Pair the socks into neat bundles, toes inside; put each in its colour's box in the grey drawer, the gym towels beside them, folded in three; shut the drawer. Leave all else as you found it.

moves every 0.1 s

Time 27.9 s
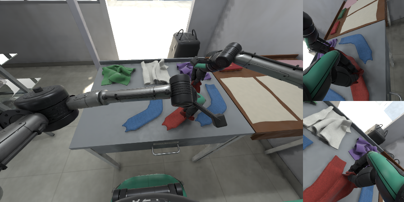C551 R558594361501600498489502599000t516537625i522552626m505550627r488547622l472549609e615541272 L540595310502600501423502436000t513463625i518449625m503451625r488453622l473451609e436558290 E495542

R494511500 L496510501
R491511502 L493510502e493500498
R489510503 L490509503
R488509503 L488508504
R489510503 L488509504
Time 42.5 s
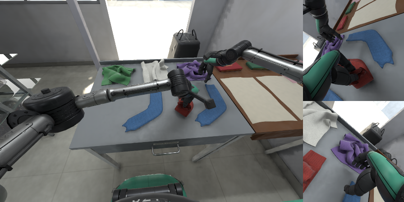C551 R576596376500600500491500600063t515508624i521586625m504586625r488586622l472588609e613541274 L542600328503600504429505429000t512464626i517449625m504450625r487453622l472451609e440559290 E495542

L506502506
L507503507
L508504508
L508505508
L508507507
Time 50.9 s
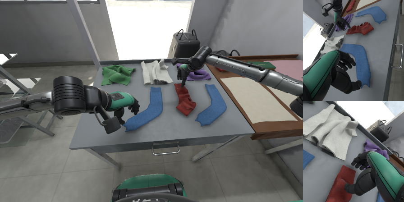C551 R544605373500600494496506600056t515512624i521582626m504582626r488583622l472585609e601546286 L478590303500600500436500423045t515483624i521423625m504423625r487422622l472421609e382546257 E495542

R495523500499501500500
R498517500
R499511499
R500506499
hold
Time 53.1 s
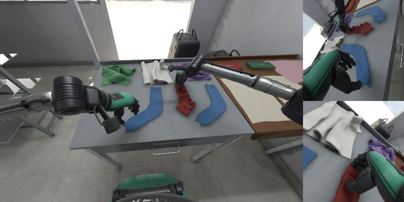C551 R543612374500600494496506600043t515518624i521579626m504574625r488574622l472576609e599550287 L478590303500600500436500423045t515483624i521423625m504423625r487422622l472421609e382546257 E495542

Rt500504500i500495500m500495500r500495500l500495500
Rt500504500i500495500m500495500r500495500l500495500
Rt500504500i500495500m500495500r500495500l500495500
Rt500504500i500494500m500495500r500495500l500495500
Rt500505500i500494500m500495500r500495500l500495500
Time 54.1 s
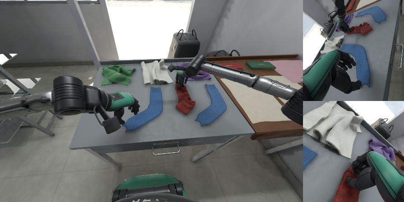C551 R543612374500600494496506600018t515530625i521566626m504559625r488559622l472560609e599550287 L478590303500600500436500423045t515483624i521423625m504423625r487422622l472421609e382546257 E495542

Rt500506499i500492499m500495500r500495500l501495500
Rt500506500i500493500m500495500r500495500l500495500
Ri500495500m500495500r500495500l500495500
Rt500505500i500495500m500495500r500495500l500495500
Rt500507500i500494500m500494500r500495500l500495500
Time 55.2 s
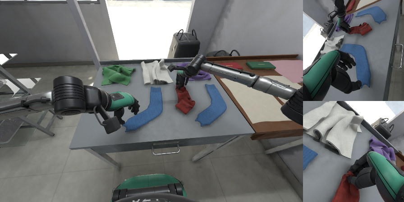C551 R543612373500600493496507600002t515533625i522551626m504549626r488547622l472549609e599549287 L478590303500600500436500423045t515483624i521423625m504423625r487422622l472421609e382546257 E495542

Rt500511497i499497499m500496498
R500503499t501519494i499494497m501494497
Rt502526491i499489495m501492496
Rt502526490
R501503500i498488495
hold
hold
hold
hold
R501504500
hold
R501503500
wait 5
R500500499 L498500501
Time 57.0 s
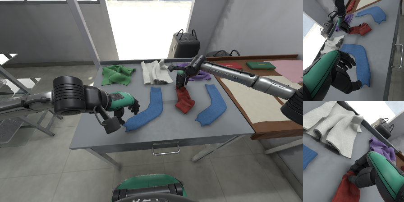C551 R543612373500600493496507600000t515536625i521552626m503549626r488547622l472549609e599550288 L478590303500600500436500423045t515483624i521423625m504423625r487422622l472421609e382546257 E495542

R500497499501500500500 L495500503
R499492498503500500500 L491500504
R498487497504501500500 L488501505
R498483495504501500500 L487501505
R498481493504500500500 L486501506
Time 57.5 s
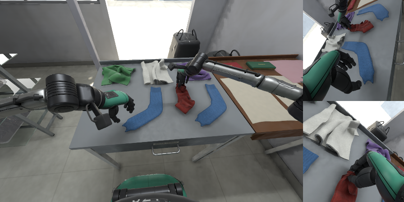C551 R542606372500600499497501600000t515537625i521552626m503549627r488547622l472549609e601548286 L472591306500600500436500423045t515483624i521423625m504423625r487422622l472421609e379544253 E495542

R500481492504501500500 L487500506
R501482491504502500500 L487500505
R502483489504502500500 L489501504
R502484487503502500500 L490501504
R502485486503503500500 L490501505
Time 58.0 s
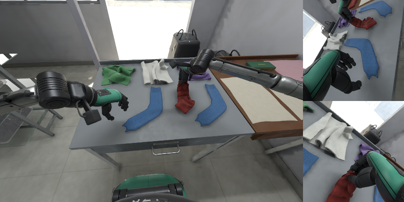C551 R543597366500600506500494600000t515537625i521552626m503549627r488547622l472549609e606546282 L466591308500600500436500423045t515483624i521423625m504423625r487422622l472421609e377543248 E495542

R502486485504504500500 L489500505
R502487485505504500500 L489500504
R502488484504505499500 L490501504
R503489482504506499500e508494492 L491501504
R502491481505505500500 L491500504
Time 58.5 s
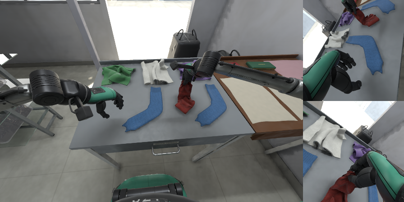C551 R544591358502599515510484598000t515537624i521552626m503549627r488547622l472549609e611544277 L461592311500600500436500423045t515483624i521423625m504423625r487422622l472421609e376542245 E495542

R502493481505505500500 L490500504
R500495480504506499500 L490501504
R499498481505508498500 L490501504
R498501481505509498500 L490500504
R497502481505509498500 L490500504
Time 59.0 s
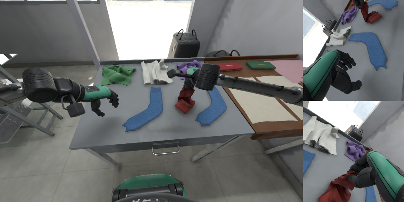C551 R544589348506597524522475594000t514537624i521552626m503549627r488547622l472549609e613544274 L455592313500600500436500423045t515483624i521423625m504423625r487422622l472421609e374541242 E495542

R497501482505509498500 L491501504
R497502482505510498500t503523491 L491501504
R497503483506510498500 L490500504
R496506483506509498500 L489500505
R496507484505509497500e488508511 L489501505
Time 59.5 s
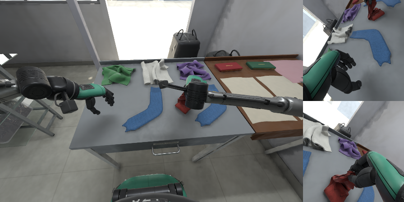C551 R543591339514593533537464586000t514537624i521552626m503550627r488547622l472549609e610549277 L450592315500600500436500423045t515483624i521423625m504423625r487422622l472421609e374540239 E495542

R494510485505509497500 L489501505
R493512487505509497500 L488501505
R493513489504507497500 L490501504
R494511491503506498500 L492500503
R495509493502504499500e488500511 L495500502
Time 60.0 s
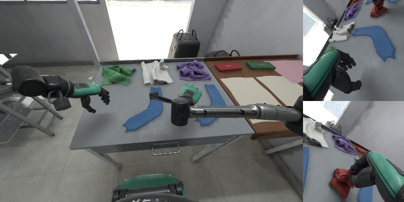C551 R540597333523590537546456577000t514537624i521552626m503550627r488547622l472549609e602555283 L445593318500600500436500423045t515483624i521423625m504423625r487422622l472421609e373539237 E495542

R497505496502503499500e491490512 L496500502
R499502498e495491508
L499499500
hold
hold
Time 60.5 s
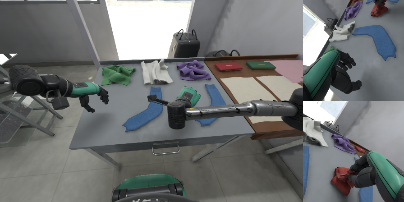C551 R539598332524589538547454575000t514537624i521552626m503550627r488547622l472549609e599552286 L444593318500600500436500423045t515483624i521423625m504423625r487422622l472421609e373539237 E495542

R500500499
R499502498
R498504497e498497503
R498506496500499500500e497496503
R498507495e498499502
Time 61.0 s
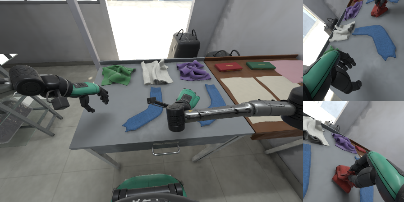C551 R539600331524589539547454576000t514537624i521552626m503550627r488547622l472549609e598552287 L444593318500600500436500423045t515483624i521423625m504423625r487422622l472421609e373539237 E495542

R497509495500499500500
R498510495500499500500
R498510495
R499510496500499500500
R499509496
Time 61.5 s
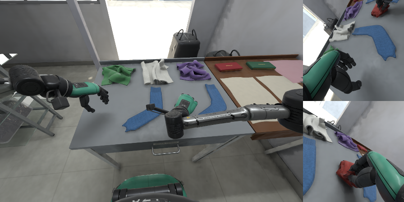C551 R538605328524589539545454577000t514537624i521552626m503550627r488547622l472549609e597554287 L444593318500600500436500423045t515483624i521423625m504423625r487422622l472421609e373539237 E495542

R499508497500499500500
R499508497
R500506498
R500503499
R500501500
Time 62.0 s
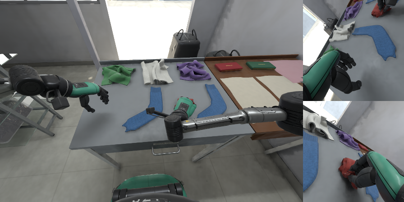C551 R537608327523589539545454577000t514537624i521552626m503550627r488547622l472549609e597556286 L444593318500600500436500423045t515483624i521423625m504423625r487422622l472421609e373539237 E495542

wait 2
Rt503520493i499490496m501493496r500502500l500502500
Rt502508497i499499499m501502498r499508500l499508501
Rt501495499i499510499m501514500r499517500l499514501
Rt501490500i499514500m501515499r500514500l500515500
Rt501487500i500513499m500514498r501509499
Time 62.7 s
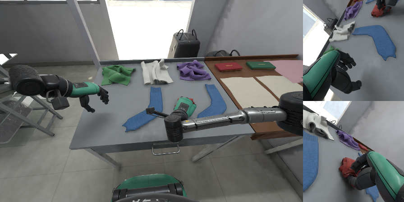C551 R537609327523589539545454577016t515532624i521563625m504563626r487562622l472563610e597556286 L444593318500600500436500423045t515483624i521423625m504423625r487422622l472421609e373539237 E495542

Rt500491501i500508500m500506499r501507500l501506499
Rt500497501i500502500l501505499
hold
Rt500501500i500499500r500501500l500502500
hold
R500500499
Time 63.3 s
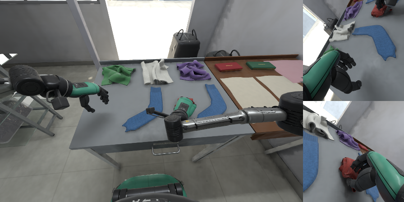C551 R537609327523589539545454577025t515527625i521567625m504567625r488567622l472569609e597556286 L444593318500600500436500423045t515483624i521423625m504423625r487422622l472421609e373539237 E495542

R499499498
R496497496500499500500e495489508
R496494495e489471517
R498491495e487464519
R498488495e487466516
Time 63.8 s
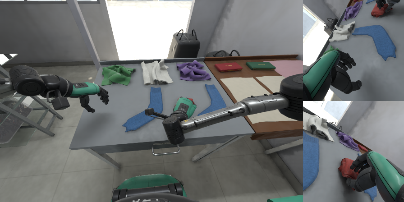C551 R536606325523589540544454577025t515527624i521567625m504567625r488567622l472569609e593547292 L444593318500600500436500423045t515483624i521423625m504423625r487422622l472421609e373539237 E495542

R498485495499501500500e489469512
R498482495e489470509
R499486496e491476506
R499493498e496491502
Re499499500
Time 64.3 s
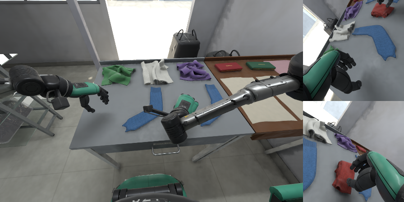C551 R535600323523589539545455577025t515527624i521567625m504567625r488567622l472569609e589534296 L444593318500600500436500423045t515483624i521423625m504423625r487422622l472421609e373539237 E495542

hold
hold
hold
R505497504499499500500t500494500i500506500m500505500r500506500l500506500
R511495508498497501500
R519493512496495502500m500505500
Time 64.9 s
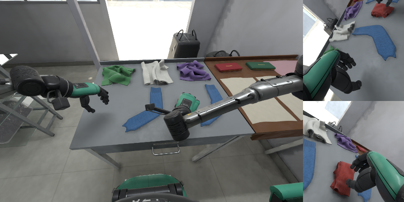C551 R537599325522590538543456579033t515523625i521571625m504570625r488571622l472573609e593533294 L444593318500600500436500423045t515483624i521423625m504423625r487422622l472421609e373539237 E495542

R526491516495494502500m500502500
R531490521494493503500
R534491524493492504500e545497453
R535493527493491504500e540503451
R536495528493491503500e532509454
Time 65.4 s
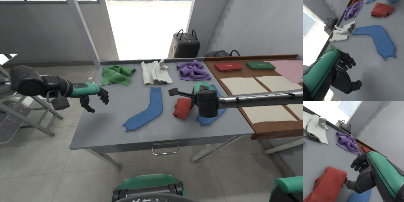C551 R553595336512595529534468589037t515521624i521572625m504572625r488573622l472575609e615529273 L444593318500600500436500423045t515483624i521423625m504423625r487422622l472421609e373539237 E495542

R535497529493491502500
R535500530493491502500
R534500531493491502500
R534501531493492502500
R534502531493492502500
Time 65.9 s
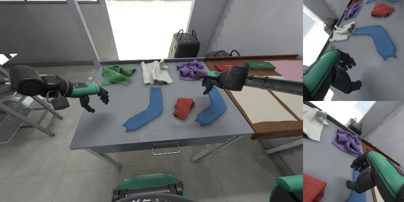C551 R571595352505598517520482596037t515521624i521572625m504572625r488573622l472575609e622531260 L444593318500600500436500423045t515483624i521423625m504423625r487422622l472421609e373539237 E495542

R533503531493492501500
R532505532493491501500
R530507532493492502500
R527507529494493502500e491494517
R522506524495494501500
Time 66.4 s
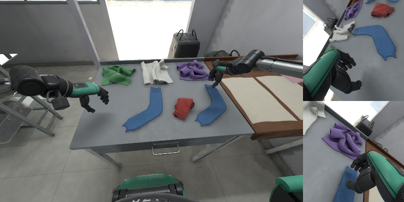C551 R588598368501600504505496600037t515521624i521572625m504572625r488573622l472575609e619529266 L444593318500600500436500423045t515483624i521423625m504423625r487422622l472421609e373539237 E495542

R516505517496496500500
R510505511498497500500
R505502506
R502500502500500500500
R500499500
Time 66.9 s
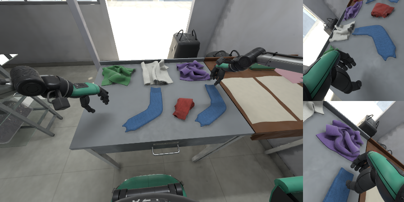C551 R593600373500600500500500600037t515521624i521572625m504572625r488573622l472575609e616529271 L444593318500600500436500423045t515483624i521423625m504423625r487422622l472421609e373539237 E495542

hold
L501500500t500497500i500503500m500503500r500503500l500503500
L506499498500501500500i500501500m500501500r500505500l500504500
L513497496t501491499i500505500m500502500l500504500
L521495495500502500500t500498500i500503500m500503500
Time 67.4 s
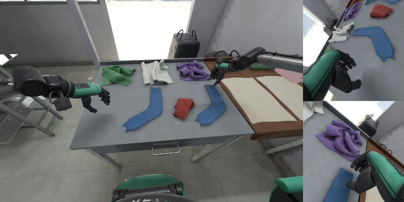C551 R593600373500600500500500600037t515521624i521572625m504572625r488573622l472575609e616529271 L447593317500600500435500424039t515479624i521425625m504425625r487426622l472424609e373540238 E495542

R501500500 L529494493500502500500t501494499i500504499
L535494492500502500500t500502501i500501500m500502500e507504522
R501500500499500500500 L540493492500503500500e510504528
R501500500 L542494492500503500500e513506531
R501500501 L543495492500503500500e516507533
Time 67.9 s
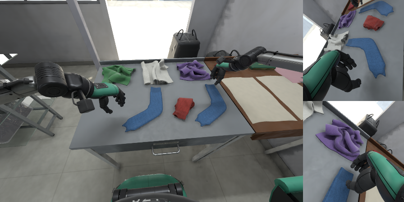C551 R593600373500600499501501600037t515521624i521572625m504572625r488573622l472575609e616529271 L466589313500600500432500427036t515478625i521428625m504427625r487427622l472425609e378542250 E495542

R501501500 L543497493500504500500
R501501500 L543497494500504500500
R500501500 L543497495500503500500
R500501501 L543498495500503500500
R500501500 L543499495500503499500
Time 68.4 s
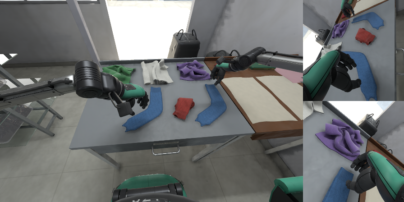C551 R593601373500600499500501600037t515521624i521572625m504572625r488573622l472575609e616529271 L489588310499600499427499431036t515479625i521428625m504427625r487427622l472425609e390547269 E495542

R501501500499501500500 L543499496500503499500e531503530
R500501500 L543499496500504500500
R500501500 L542499496501504500500
R500501500 L543500497501503500500
R500501500 L543501498501502499500
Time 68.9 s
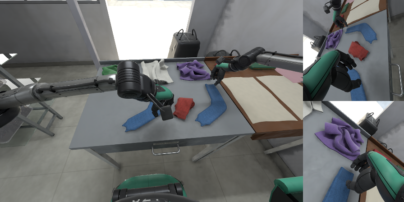C551 R593601373500600498501502600037t515521624i521572625m504572625r488573622l472575609e616529271 L512588309499600500423499436036t515479625i521428625m504427625r487427622l472425609e409548284 E495542

R500501500 L543502499501503499500
R500501499 L542503501e538501515
R500502499 L542504502500502499500e539500512
R500502500 L542505503500503499500e539501509
R500502500 L542507504501503499500
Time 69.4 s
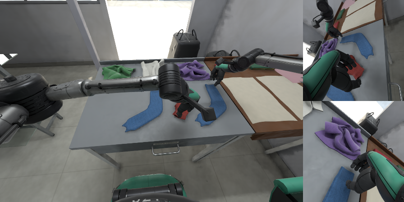C551 R593602373500600498501502600037t515521624i521572625m504572625r488573622l472575609e616529272 L535590310500600500420500440036t515479625i521428625m504427625r487427622l472425609e431550292 E495542

R500502500 L542509504501503499500
R500503500 L541511505501503499500
R499504500 L539514505501503499500
R500508499 L534521504501502499500
R500510499 L528528503501502499500
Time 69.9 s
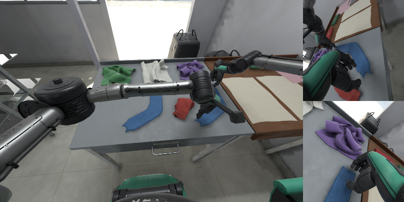C551 R593605373500600498501502600037t515521624i521572625m504572625r488573622l472575609e615530272 L556598312500600500417500444036t515479625i521428625m504427625r487427622l472425609e451553292 E495542

R500511500 L519530503e518510495
R500511500 L512528502
R500509500e498499502 L506522502500501499500
R499506500 L503515501
R499502500 L502507500
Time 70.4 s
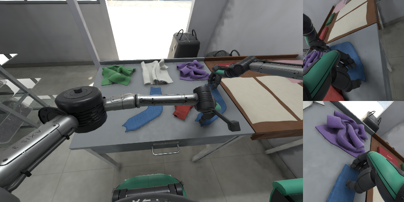C551 R593610374500600498501502600037t515521624i521572625m504572625r488573622l472575609e614531274 L563611313501600500416501446036t515479625i521428625m504427625r487427622l472425609e458557289 E495542

hold
hold
L499500500
hold
hold
R500500500 L500501500
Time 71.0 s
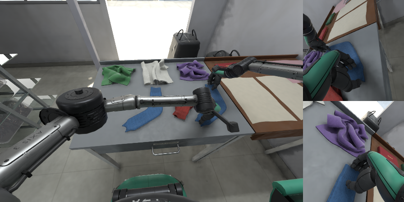C551 R593610373500600498501502600037t515521624i521572625m504572625r488573622l472575609e614531274 L563611313501600501416501445036t515479625i521428625m504427625r487427622l472425609e458558289 E495542

R500503500 L499504501
R500504499 L499505502
R501504499 L499505502
R501504500 L500505501
R500503500 L500504500
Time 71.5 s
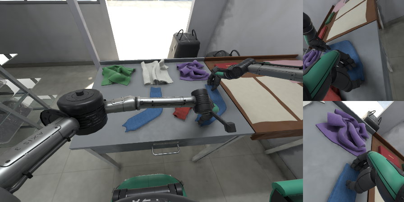C551 R594612374500600498501502600036t515521624i521572625m504572625r488573622l472575609e614532274 L563614314501600500416501446036t515479625i521428625m504427625r487427622l472425609e458559289 E495542

R500503499 L500503500
L500503500i500499500
hold
R501503500
Rm500501501
R500504499 Lt500500499
L500502500i501499500
